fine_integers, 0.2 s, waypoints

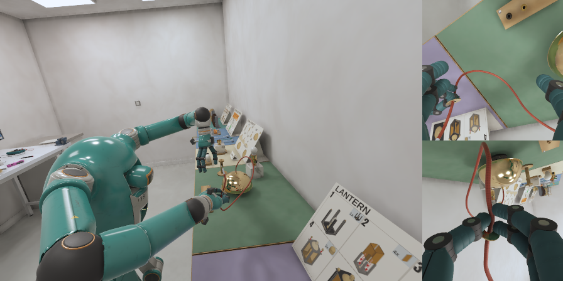R 480 -75 201, 40 84 -36, -87 47 12, 1, tips 0 -11 147, 12 7 148, -12 7 147. L 445 67 269, 3 -18 -98, 53 84 -14, 101, tips 0 60 146, 12 -58 147, -12 -58 147. Base. Camera 453 -738 643, 1 95 -30, 99 -5 -10
47990,-7480,20138,-9695,17848,8199,73,0,-1068,14712,1152,737,14793,-1152,694,14745,44486,6732,26890,8361,29321,-2552,10142,0,6049,14590,1152,-5790,14666,-1151,-5817,14685,0,0,0

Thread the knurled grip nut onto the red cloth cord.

47979,-7511,20139,-9695,17846,8200,0,0,-261,14406,1152,91,14509,-1151,251,14564,43317,9024,22801,10202,28341,-2377,8698,0,5458,14593,1151,-4641,14668,-1152,-4675,14687,-1,-7,-1
